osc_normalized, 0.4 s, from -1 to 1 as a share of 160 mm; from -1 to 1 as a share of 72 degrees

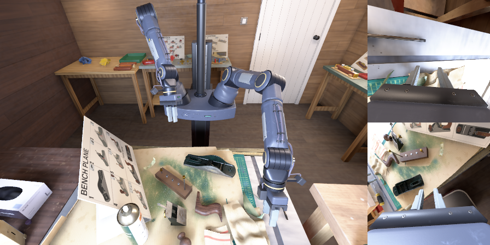R 399 -109 192, 41 11 -90, -46 -83 -32, 24. L 738 293 34, 37 2 -93, 93 7 37, 45. Base. Camera 1058 63 670, -79 -14 -59, -14 99 -5

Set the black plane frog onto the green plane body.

[0.000, 0.000, 0.000, 0.000, 0.000, 0.000, 0.56, -0.076, -0.005, 0.265, 0.003, 0.001, 0.028, -0.53, 0.000, 0.000, 0.000]
